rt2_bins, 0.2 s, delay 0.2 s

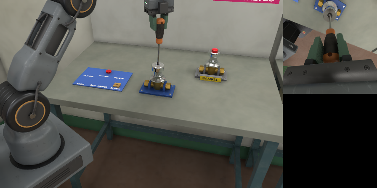R 604 -17 1113, 0 0 -100, 89 -45 0, 30. Base. Camera -95 -588 1430, 59 57 -57, 68 -73 -2

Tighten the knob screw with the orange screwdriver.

0 127 128 128 128 128 208 199 128 128 128
